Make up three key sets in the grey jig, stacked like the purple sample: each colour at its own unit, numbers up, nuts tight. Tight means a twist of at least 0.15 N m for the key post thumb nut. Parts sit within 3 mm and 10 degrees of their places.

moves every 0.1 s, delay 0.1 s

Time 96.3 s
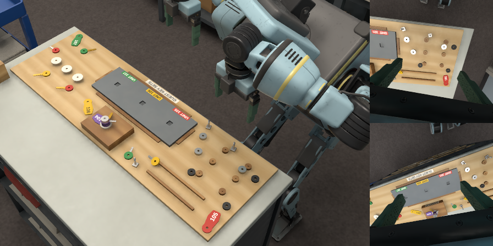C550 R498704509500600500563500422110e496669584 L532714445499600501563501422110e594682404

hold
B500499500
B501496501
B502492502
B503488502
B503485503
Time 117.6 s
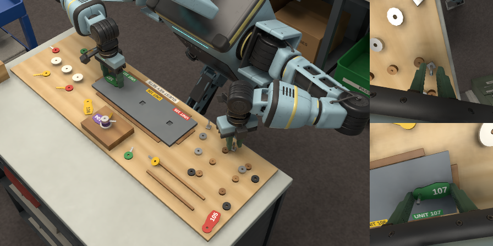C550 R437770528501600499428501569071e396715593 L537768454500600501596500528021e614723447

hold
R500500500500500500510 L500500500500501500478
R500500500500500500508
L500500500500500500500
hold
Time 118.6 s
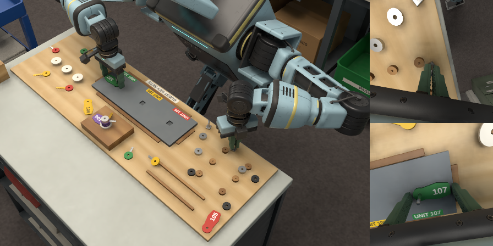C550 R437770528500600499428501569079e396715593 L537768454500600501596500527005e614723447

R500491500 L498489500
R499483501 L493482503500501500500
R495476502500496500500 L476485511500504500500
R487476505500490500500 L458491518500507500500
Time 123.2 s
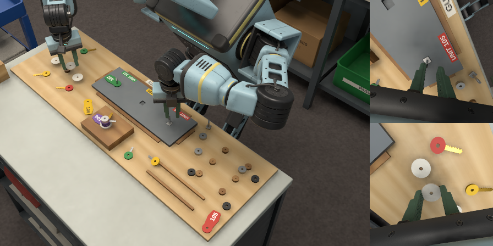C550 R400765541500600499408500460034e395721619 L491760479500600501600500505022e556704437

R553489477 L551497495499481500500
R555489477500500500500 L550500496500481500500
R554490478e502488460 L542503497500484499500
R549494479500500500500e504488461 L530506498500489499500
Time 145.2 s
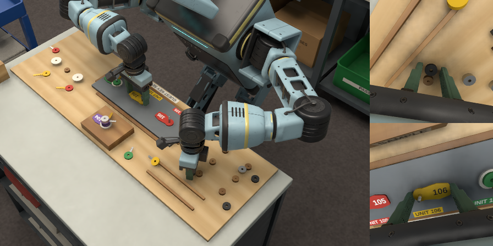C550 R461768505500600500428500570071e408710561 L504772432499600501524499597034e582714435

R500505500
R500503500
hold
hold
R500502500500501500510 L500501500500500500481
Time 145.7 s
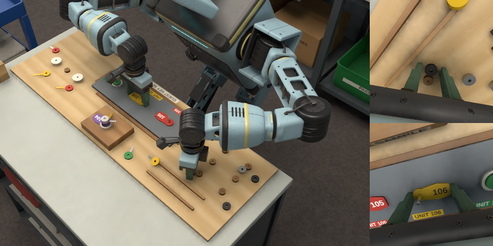C550 R461770505500600500428500570071e408711561 L504772432499600501524499597034e582714435

R500502500500501500508
hold
hold
R500499500 L500498501
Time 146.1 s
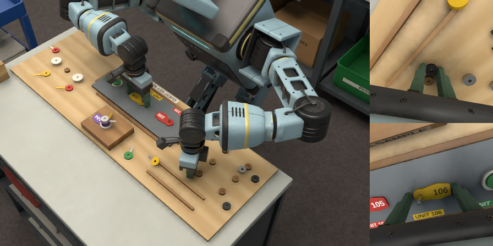C550 R461770505500600499429501570079e408711561 L504772432499600501524500597021e582714435

R500491500 L499490502
R499481501500499500500e500487505 L495481507500500500490
R494475504500497500500 L484481522e484487500
R486475509500494500500 L473486538e471483500
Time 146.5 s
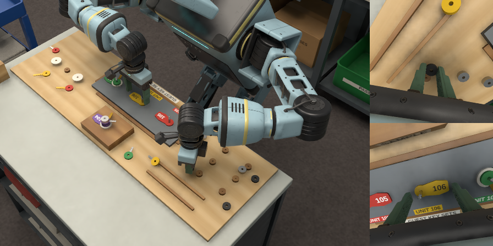C550 R461765505500600500428500569079e408709562 L502767435499600501524499597021e581713435

R471485518500488500500 L466491547e463485500
R458495527500482500500 L464493551e458486502
R451499531500480499500 L464493552e454487505
R449500532500479500500 L464493552e451486509
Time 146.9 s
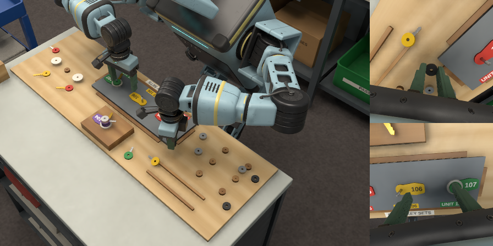C550 R447759514500600499415501553079e402707574 L488763456500600501524499597021e566706436

R450500532500478500500 L464493552500500500500
R450501532501478500500 L464493552
R450502532501478500500 L464494552
R450502532500478500500e497509547 L464494551e450490525
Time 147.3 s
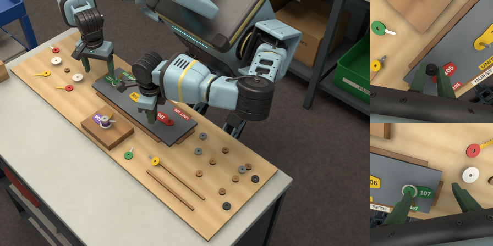C550 R424759528501600500403501523079e396713597 L472760479500600500524499597021e544701441

R449502532500478501500e500508545 L463495551e450490530
R449502532500478501500e503509541 L464495552e452493533
R450502532500478500500e504509537 L464496552e454496536
R451503531500479500500e505508533 L464498551e457498539
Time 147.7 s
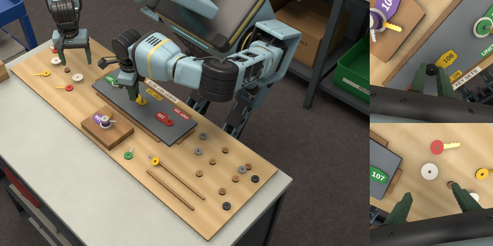C550 R402760542500600500400500490079e395718616 L456758501500600501524499597021e522697454

R455503528499481500500e505507525 L466500548
R462505524500484500500e505505520 L471502543
R474507517500488501500 L479505531
R484508510500492501500 L486508519
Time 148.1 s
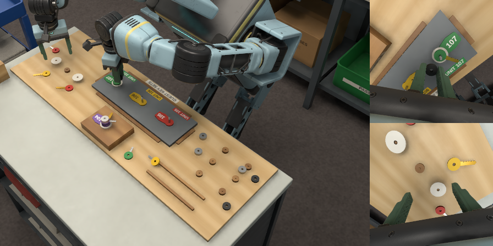C550 R384762554501600500406501465079e397721628 L443758522500600501524499597021e505697471

R493505504 L493505508
R498502500 L498502502
hold
hold
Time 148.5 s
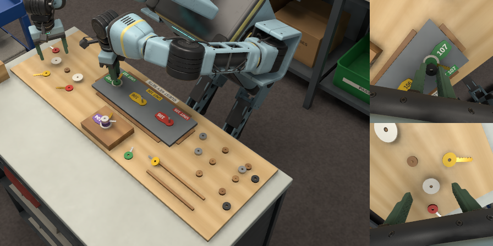C550 R381764556500600500408500460079e398722630 L440760525500600501524499597021e501698476

R500500500500500500469
R500502500 L501502500
R500504499 L501504500500500501500
R500506499 L500505499
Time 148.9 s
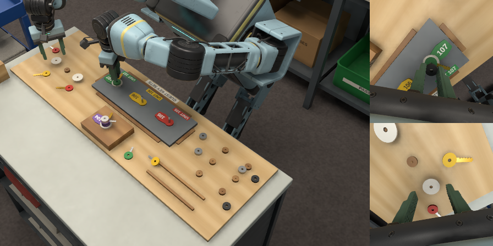C550 R381765556500600500408500460050e398722630 L440761525499600501524499597021e501699476

R500506500 L500505499
R500505500 L500505500
R500505500 L500505500
R500505500 L500505500
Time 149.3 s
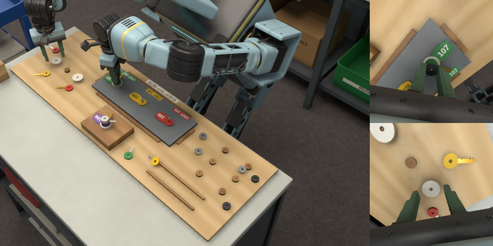C550 R381767555500600500408500460048e398723630 L440763525499600501524500597021e501700475

R500505500 L500505500
R500505500 L500505500
R500505500 L500505500
R500505500 L500505500
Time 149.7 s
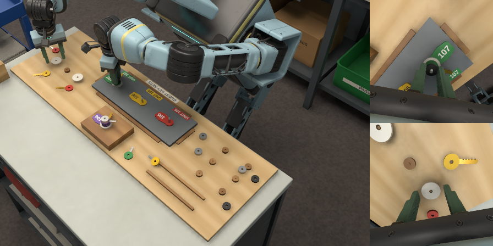C550 R381769555500600500408500460048e398723630 L440765525499600501524500597021e500701475

R500505500 L500505500
hold
hold
R500500500500500500480 L500500500500500500510
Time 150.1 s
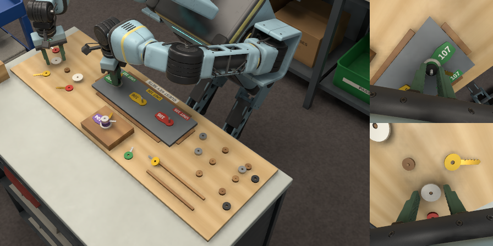C550 R381771555500600500408500460048e398724630 L440766525499600501524500597021e500701475

L500500500500500500508
hold
hold
hold
R500500500500500500491 L500494500
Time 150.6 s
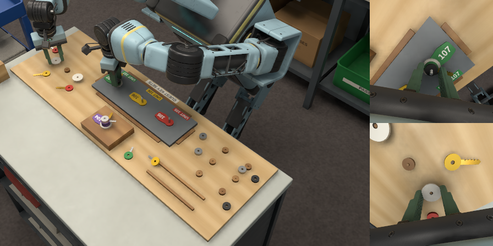C550 R381771555500600500408500460034e398724630 L440766525499600501524500597029e500701475

L500485500
R502494499 L502481490
R505486497 L507482475
R517482488 L511485461
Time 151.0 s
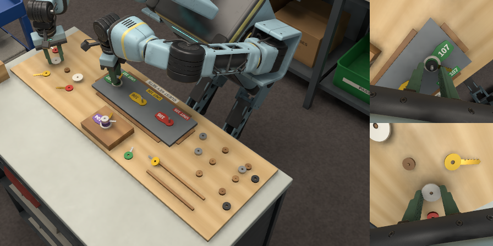C550 R381770555500600500408500460034e398724630 L441761523499600501524500597029e501699474

R534485478 L514489450
R545489470 L515493444
R551492467e494489468 L516494443499500499500e530499471
R553492466 L515494444e530498475
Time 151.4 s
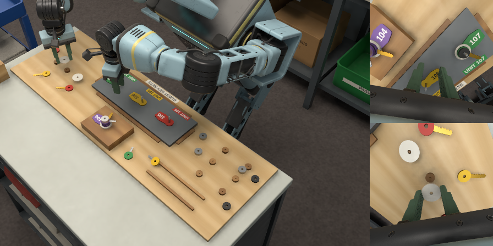C550 R394763547500600500408500460034e396721623 L446756503498600501524500597029e513698461

R553492466500500500500 L515493444
R553493466 L515494444500500499500
R553494465 L515494444
R553495465e506488448 L515494443
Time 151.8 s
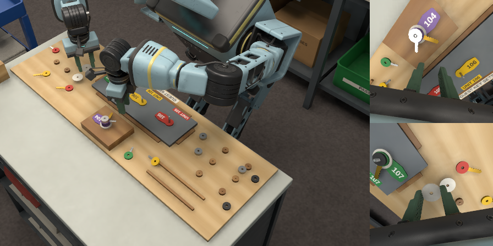C550 R417760532500600500408500460034e395716605 L453753478499600500524500597029e526698450

R554496465e510487447 L515494443
R553496466500500500500e515488445 L515496447
R553497466e519491445 L513500452
R551499467e523493447 L510504462
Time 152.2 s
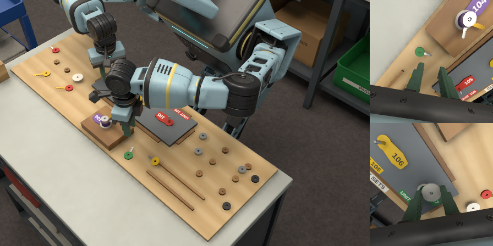C550 R441758517500600500408500460034e399711581 L459751454499600500524500597029e536701444

R547501469e525495452 L507506473
R538504475e522497463 L504504486
R526508483 L501502495
R513506491
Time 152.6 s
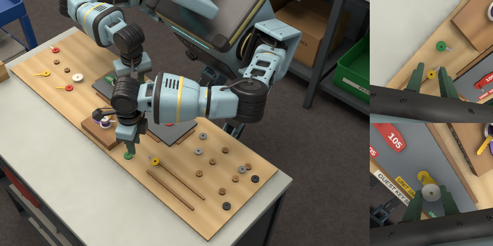C550 R461759503500600500408500460034e409709560 L463753441500600500524500597029e540703442

R505503497
hold
L500500500
hold
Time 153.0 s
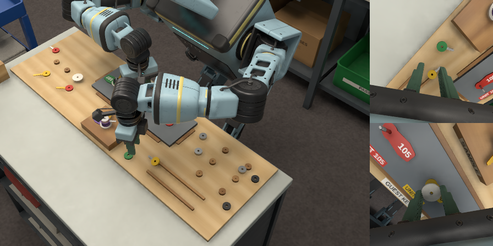C550 R465760501500600500408500460034e411709557 L462753441500600500524500597029e540703442

R500501500
R500504500
R500505500
R500505500
R500505500
